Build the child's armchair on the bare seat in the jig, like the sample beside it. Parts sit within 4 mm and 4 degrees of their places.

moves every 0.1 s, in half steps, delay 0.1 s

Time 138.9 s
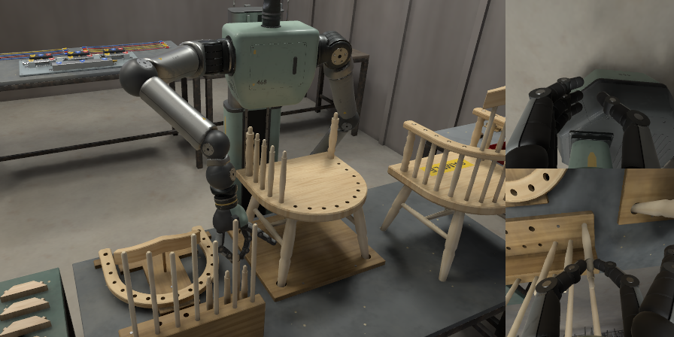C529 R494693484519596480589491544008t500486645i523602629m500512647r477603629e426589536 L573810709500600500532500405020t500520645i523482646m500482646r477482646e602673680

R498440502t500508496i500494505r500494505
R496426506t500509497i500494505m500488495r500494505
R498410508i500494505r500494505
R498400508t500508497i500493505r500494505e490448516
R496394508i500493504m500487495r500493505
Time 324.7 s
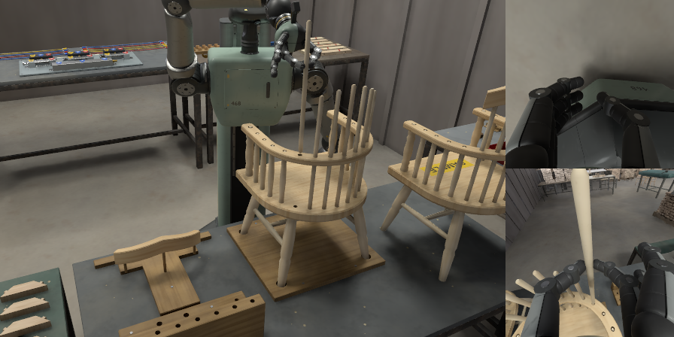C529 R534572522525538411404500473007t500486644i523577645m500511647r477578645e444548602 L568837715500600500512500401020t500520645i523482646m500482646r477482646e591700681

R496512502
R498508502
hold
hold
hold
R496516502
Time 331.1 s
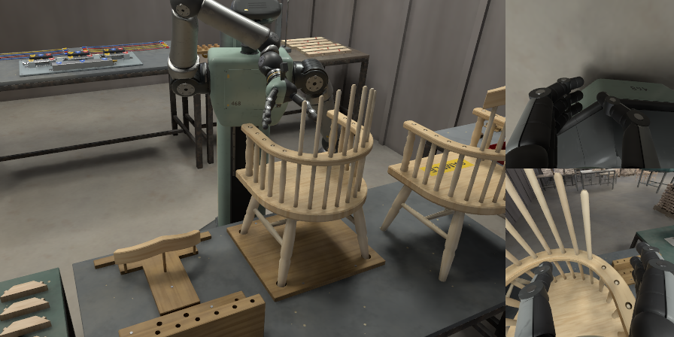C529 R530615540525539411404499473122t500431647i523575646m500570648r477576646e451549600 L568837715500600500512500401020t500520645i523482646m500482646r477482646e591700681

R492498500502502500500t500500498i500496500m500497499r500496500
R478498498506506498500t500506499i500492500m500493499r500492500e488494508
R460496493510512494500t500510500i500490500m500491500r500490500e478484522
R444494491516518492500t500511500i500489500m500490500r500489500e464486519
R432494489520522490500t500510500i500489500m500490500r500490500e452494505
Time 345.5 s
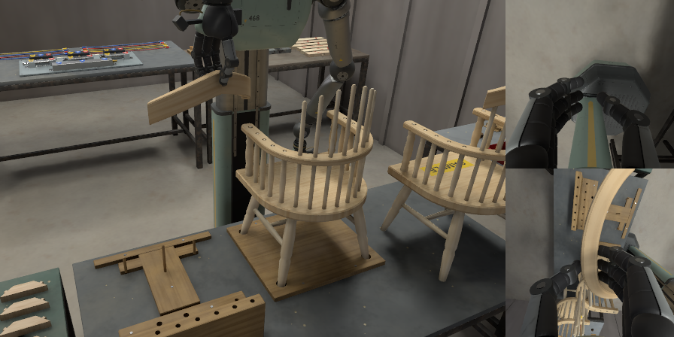C529 R483569482500600500436500577017t500481644i523518646m500516646r477518646e435490539 L560757706500600500537500407020t500520645i523482646m500482646r477482646e590620679

hold
L498500502
R502498506
R510500520500504500500
R519498540500508500500
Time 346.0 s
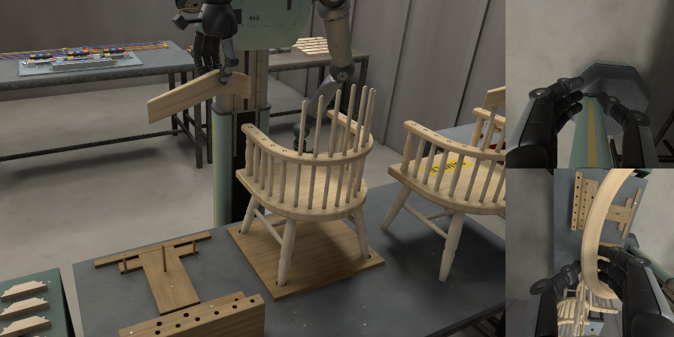C529 R483569483500600500436500577017t500481644i523518646m500516646r477518646e435489539 L559757706500600500537500407020t500520645i523482646m500482646r477482646e590620679

R529494567500510500500e488484518
R536496585500514500500e490478522
R544496593500516500500e492486516
R552496593502516500500e500492506 L500500502
R562498587502514500500e514492500
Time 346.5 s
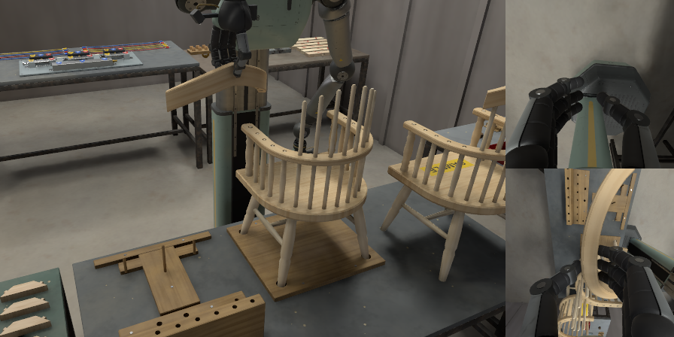C529 R491569500500600499445501583017t500481644i523518646m500516646r477518646e431486543 L559757706500600500537500407020t500520645i523482646m500482646r477482646e590620679

R568498581502512500500e528492499
R574498577502510500500e542492497
R581496572500508500500e554490495
R587496562500506500500e564490493
R591496556502504500500e576492496
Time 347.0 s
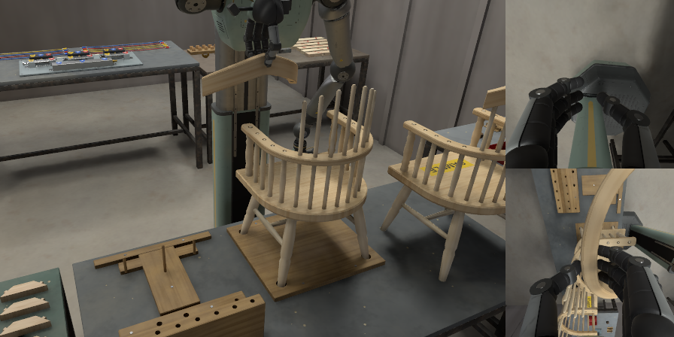C529 R511569522500600499454500589017t500481644i523518646m500516646r477518646e440484543 L560757706500600500537500407020t500520645i523482646m500482646r477482646e590620679

R593496548502504498500e582492500
R595498542
R597496538
R595496536
R591496534
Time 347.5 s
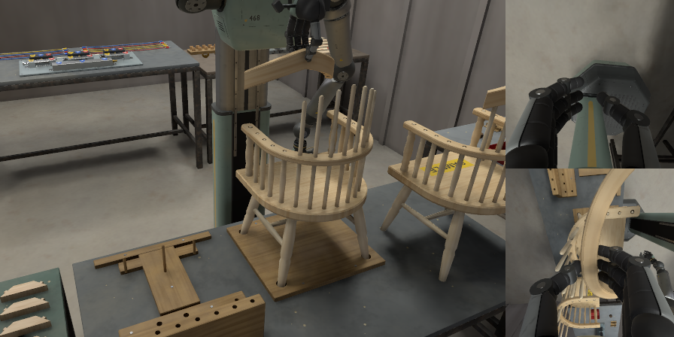C529 R537569535500600500456500590017t500481644i523518646m500516646r477518646e463482543 L560757706500600500537500407020t500520645i523482646m500482646r477482646e590620679

R577498530
R556498523
R534496515
hold
R500496502
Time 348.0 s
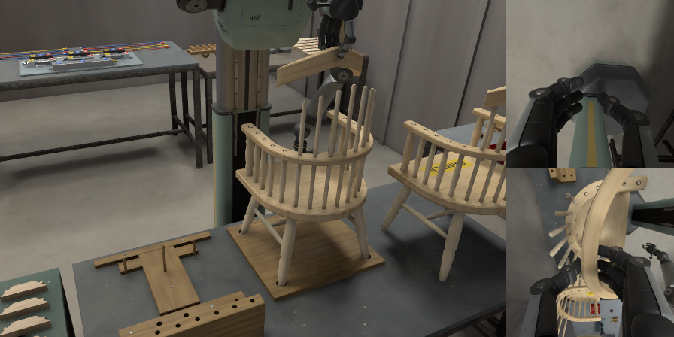C529 R557569542500600500456500590017t500481644i523518646m500516646r477518646e481484547 L560757706500600500537500407020t500520645i523482646m500482646r477482646e590620679

Rt500520492i500487494m500489496
R496498502
R498498498
R504498484
R513498468e524500512
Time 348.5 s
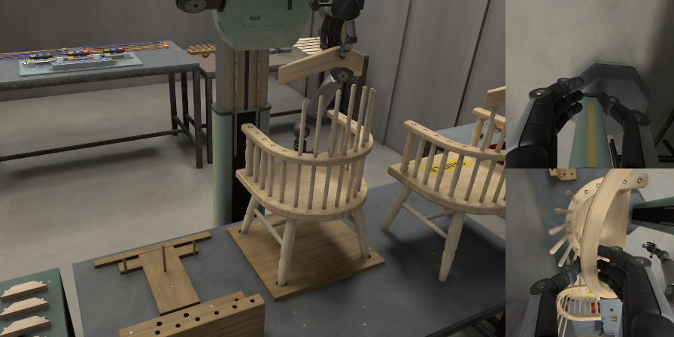C529 R557568541500600500456500590017t500481645i523518646m500516646r477518646e482484547 L560757706500600500537500407020t500520645i523482646m500482646r477482646e590620679

R523498448502500502500
R527498437504500502500
R527500439
R521504450502498502500
R511512470
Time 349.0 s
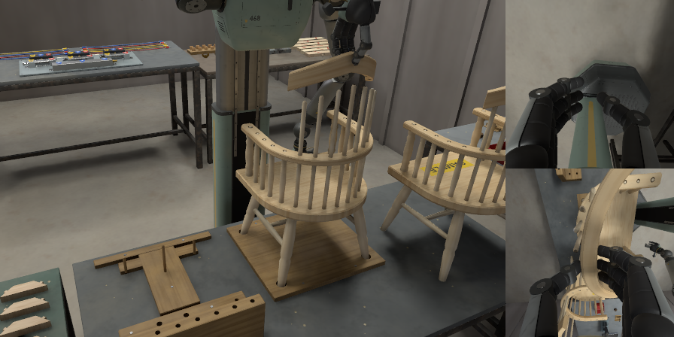C529 R563569529499600503456497590017t500481645i523518646m500516646r477518646e492487551 L560757706500600500537500407020t500520645i523482646m500482646r477482646e590620679

R502514488
R496508496
hold
R496498502
hold
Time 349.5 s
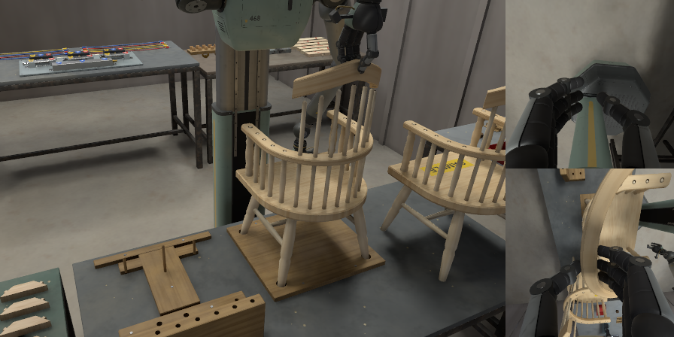C529 R566572523498600503456496589017t500481645i523518646m500516646r477518646e496490551 L560757706500600500537500407020t500520645i523482646m500482646r477482646e590620679

Rr500486494
R498502504500502498500
R498508504
R498514502
R498518502502500500500
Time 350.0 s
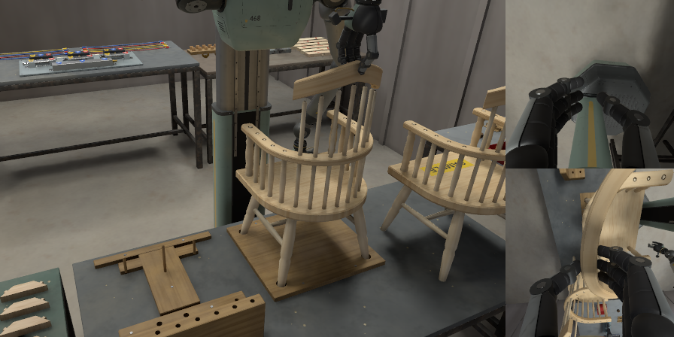C529 R566573523499600503456497590017t500481645i523518646m500516646r477518646e496490550 L560757706500600500537500407020t500520645i523482646m500482646r477482646e590620679

R496518502
R496514502
R496506502
hold
hold
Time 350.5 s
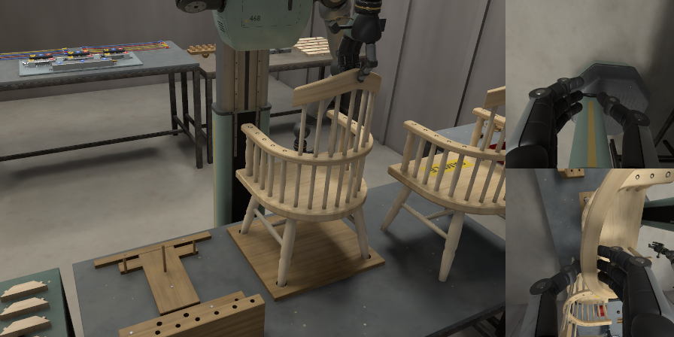C529 R566578523499600504456496590017t500481645i523518645m500516646r477518646e496492548 L560757706500600500537500407020t500520645i523482646m500482646r477482646e590620679

R496508502
R496518502t500515494i500491497m500492497r500490496
R498514502t500505498i500497499m500497499r500497499
R498502500t500499500i500501500m500501500r500501500
hold
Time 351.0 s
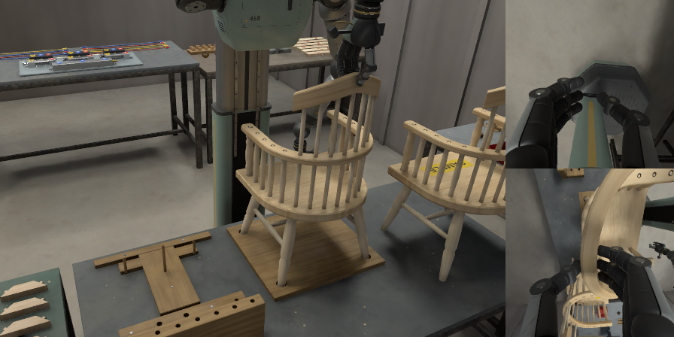C529 R566580523499600504456496590018t500480645i523518646m500516646r477518646e496494547 L560757706500600500537500407020t500520645i523482646m500482646r477482646e590620679

R496500502t500499500i500501500m500501500r500501500
Ri500501500m500501500r500501500
Rt500497500i500503500m500503500r500503500
Rt500496500i500504500m500504500r500504500
Ri500503500r500503500
Rm500504500
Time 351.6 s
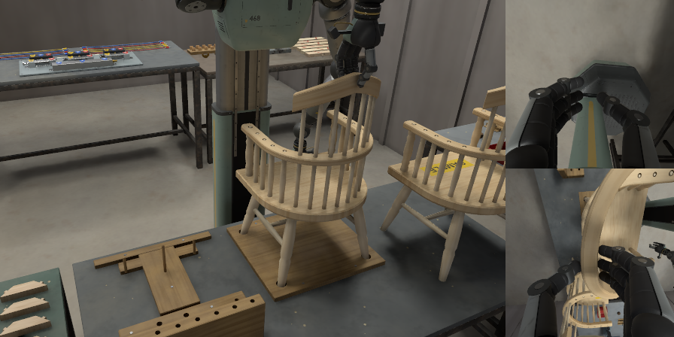C529 R566580523499600504456496590025t500477645i523522646m500520646r477522646e496494547 L560757706500600500537500407020t500520645i523482646m500482646r477482646e590620679

R496494502m500503500r500501500
R496482502t500496500i500504500m500506500r500504500
R496466502t500494500i500506500m500507500r500506500
R496448502i500506501r500506500
R494438504
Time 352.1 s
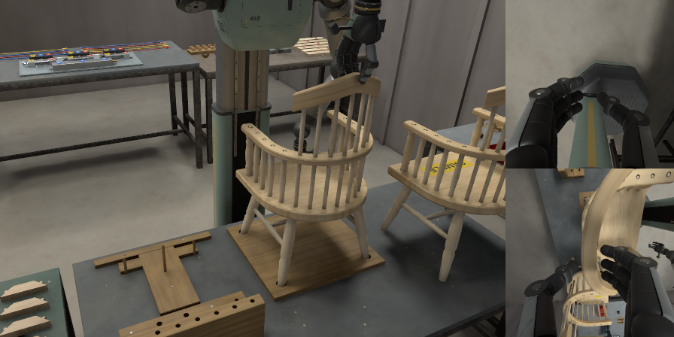C529 R566577523499600504456496590036t500472645i523526646m500526646r477526646e496492548 L560757706500600500537500407020t500520645i523482646m500482646r477482646e590620679

R480440512
R460452519i500501500
R435468531
R417482540
R415490540e410470488
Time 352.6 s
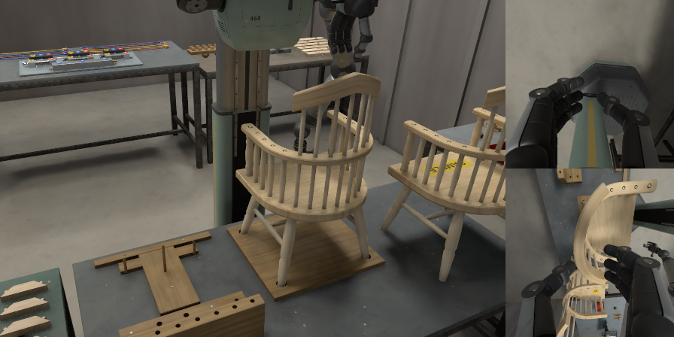C529 R559564527499600504456496590043t500469645i523530647m500530646r477530646e487484550 L560757706500600500537500407020t500520645i523482646m500482646r477482646e590620679

R425492537500500500500e426468505
R445494531e444478507
R464496523
R482498510
hold
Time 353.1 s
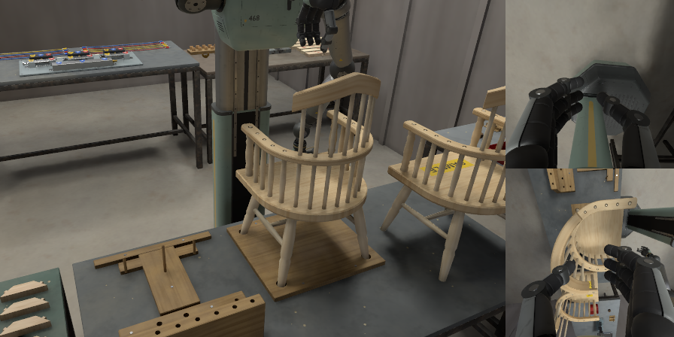C529 R541562536499600503456497590043t500469645i523530647m500530646r477530646e467477549 L560757706500600500537500407020t500520645i523482646m500482646r477482646e590620679

hold
R496498502
hold
hold
R498498502
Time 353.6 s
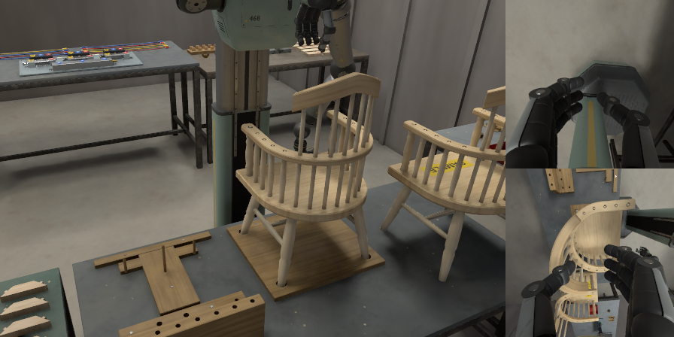C529 R541562536499600503456496590043t500469645i523530647m500530646r477530646e467477549 L560757706500600500537500407020t500520645i523482646m500482646r477482646e590620679

hold
hold
hold
hold
hold
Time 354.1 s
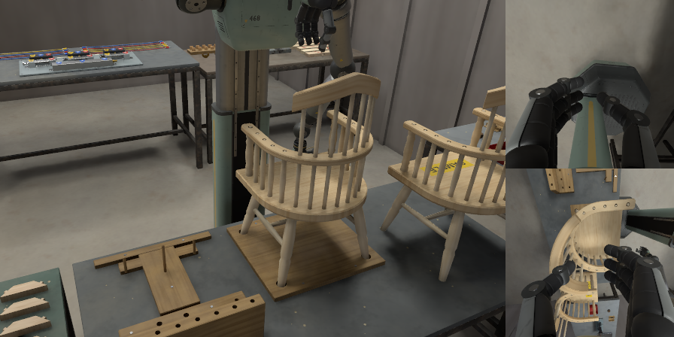C529 R541562536499600503456496590043t500469645i523530647m500530646r477530646e467477549 L560757706500600500537500407020t500520645i523482646m500482646r477482646e590620679

hold
hold
hold
hold
hold
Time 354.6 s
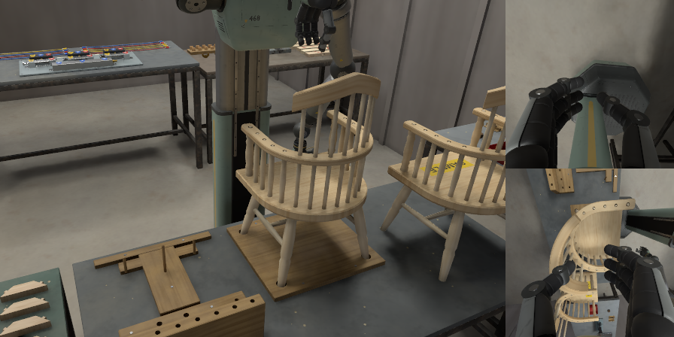C529 R541562536499600503456496590043t500469645i523530647m500530646r477530646e467477549 L560757706500600500537500407020t500520645i523482646m500482646r477482646e590620679

done
